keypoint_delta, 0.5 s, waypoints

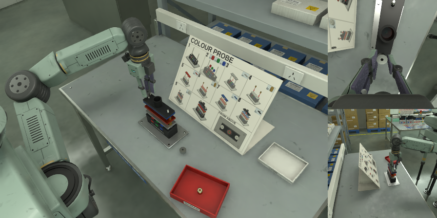R -138 643 725, 0 100 0, -61 0 -79, 23. Base. Camera 820, -8 72 69, 99 11 0

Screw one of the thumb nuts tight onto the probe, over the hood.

R501507499497500495503500504 B500500500
